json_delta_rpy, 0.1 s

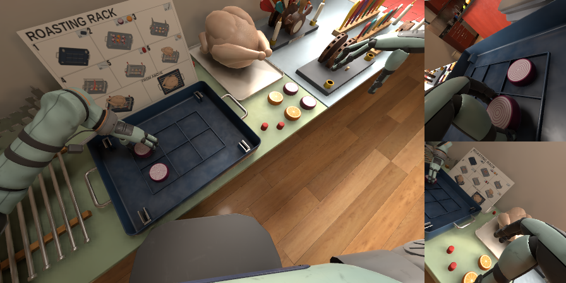R 441 -368 253, -4 19 -98, 76 64 9, 80, tips 13 -7 104, 18 85 106, 3 85 106. L 416 169 44, 0 0 -100, 10 99 0, 50, tips 12 -9 104, 18 -72 106, 3 -71 105. Base. Head -6 50. Camera 174 -9 514, 46 -7 -89, -11 -99 2

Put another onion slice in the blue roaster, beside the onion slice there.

{"left": {"position": {"x": 0.5, "y": 0.1, "z": -5.9}, "grip": 0.44}}
